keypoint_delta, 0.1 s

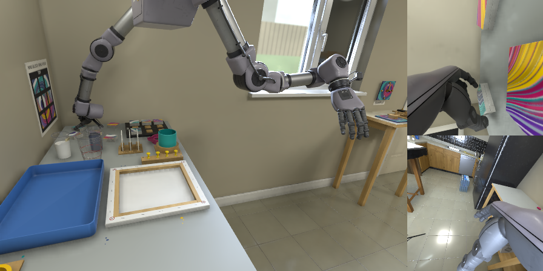R 525 222 705, 30 95 2, -9 5 -100, 96, tips 15 -12 123, 26 105 124, 5 106 125, -16 106 122, -40 102 103. L -686 446 1182, -79 61 1, 7 11 -99, 44, tips 15 -6 124, 24 -87 126, 5 -43 74, -11 -40 66, -27 -38 60. Base. Camera 474, 2 37 93, 100 -6 0

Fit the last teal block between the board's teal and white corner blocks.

R500500500 L500505500500499504500501495t500500500i500500500m500500500r500500500l500500500 B500500500
